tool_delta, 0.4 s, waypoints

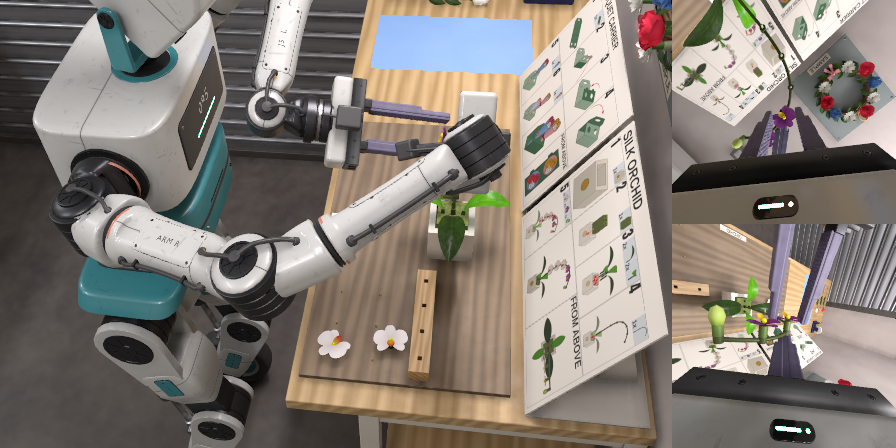R 157 791 849, 12 64 76, 10 -76 64, 0. L 110 792 859, 98 19 -3, 13 -56 82, 41. Base. Camera 1149, -4 75 66, 100 6 0

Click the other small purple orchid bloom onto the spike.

R514502504501505499501 L498504513499499499491 B500500500
